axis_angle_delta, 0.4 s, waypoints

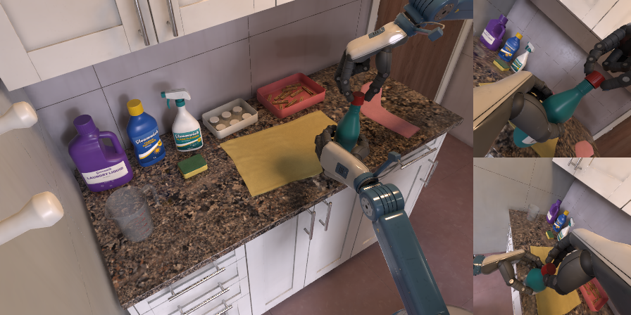R 601 156 1266, -8 12 -99, 66 75 4, 25, tips 21 41 176, 34 87 178, 9 88 178, -14 61 79, -31 59 72. L 606 168 1119, 62 -77 -18, -79 -61 -8, 62, tips 21 -24 177, 29 -107 178, 6 -108 178, -18 -107 172, -39 -106 155. Camera 31 828 1861, 64 -31 -70, -50 -86 -7

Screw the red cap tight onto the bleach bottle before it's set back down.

right position: -0.3 0.2 -0.5; rotation: -0.31 -0.95 -0.09 10.3; gripper: 1.1; thumb: 0.2 2.5 -0.8; index: -0.2 -1.4 -0.5; middle: 0.0 -1.2 -0.5; ring: 0.0 0.0 0.0; little: 0.1 -0.1 0.1
left position: 0.0 0.0 0.1; rotation: -0.74 0.24 0.63 0.6; gripper: 4.8; thumb: 0.3 -2.6 -0.4; index: 0.0 1.4 -0.2; middle: 0.0 0.7 -0.2; ring: 0.0 0.3 -0.1; little: 0.0 0.0 0.0
